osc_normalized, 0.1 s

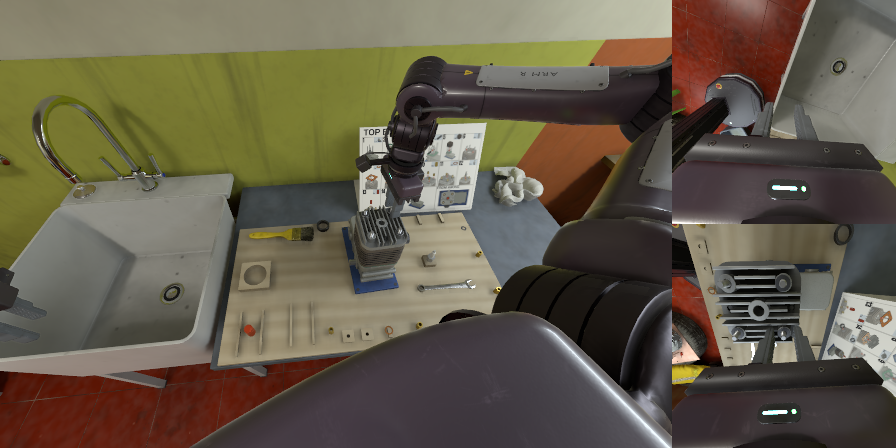R 418 -350 1034, 0 0 -100, 97 -25 0, 27. L 477 361 1053, 0 0 -100, 99 -13 0, 30. Base. Head -28 52. Camera 122 -35 1496, 54 -29 -79, -47 -88 0

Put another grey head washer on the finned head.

[0.000, 0.000, 0.023, 0.000, 0.000, 0.000, 0.51, 0.000, 0.000, 0.000, 0.000, 0.000, 0.000, 0.46, 0.000, 0.000, 0.000, 0.000, 0.000]
